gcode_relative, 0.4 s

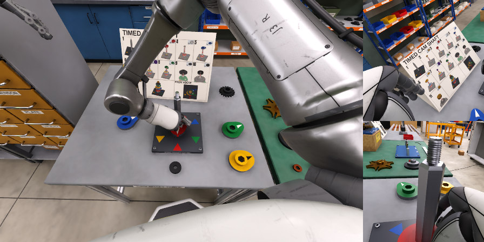R 454 -79 78, 37 -33 -87, -66 -75 0, 22, tips 15 25 122, 18 78 124, 7 48 67, -11 47 60. L 598 302 345, -17 -17 -97, -70 71 0, 104, tips 9 10 133, 25 -112 135, 6 -113 135, -11 -113 131. Base. Head -13 53. Camera 128 -15 520, 58 -14 -80, -23 -97 0

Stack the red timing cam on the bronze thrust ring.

T1 G91 G1 X0.0 Y0.6 Z-11.4 A0.0 B0.0 C0.0 S6.6
